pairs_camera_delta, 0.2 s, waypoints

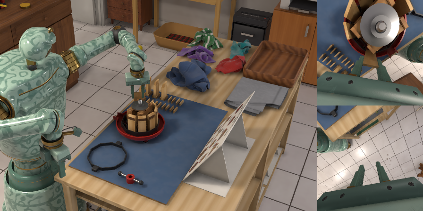R -337 219 1435, 0 82 58, 71 41 -57, 34. L -101 -50 2068, -1 81 58, -99 8 -13, 36. Base. Camera 1297, 1 -82 -57

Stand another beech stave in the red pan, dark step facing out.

R: position x=+0 y=+0 z=+0 | L: position x=+1 y=+4 z=-1 grip=-10 | base forward=+0 left=+0 turn_left=+0.0
